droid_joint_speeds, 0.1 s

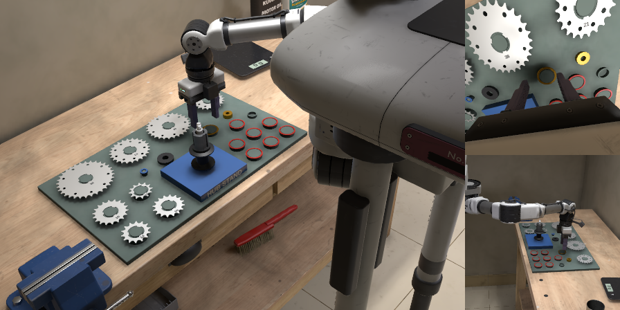R joints 63 101 -96 101 100 -82 41, 739 -116 60, 0 1 -100, -8 -100 -1, 57. Torso joints 662. Base. Camera -149 628 840, 57 -54 -62, -71 -70 -6

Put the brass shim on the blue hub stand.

[-0.01, -0.07, 0.00, -0.02, -0.06, -0.04, 0.05, 0.48, 0.003, 0.000, 0.000, 0.00]
